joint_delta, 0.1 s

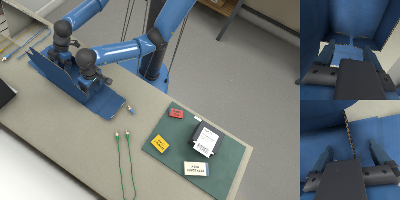R joints -8 -1 95 -1 -67 3, 522 -159 841, 44 4 -90, 8 -100 0, 92. L joints -20 15 89 0 -104 -65, 498 64 898, 0 0 -100, -100 -9 0, 73. Torso joints 757. Base. Camera 758 468 1754, -41 -18 -89, -62 77 13

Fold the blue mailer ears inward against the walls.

R506509494501485495492 L501499487500508499498 B500500500
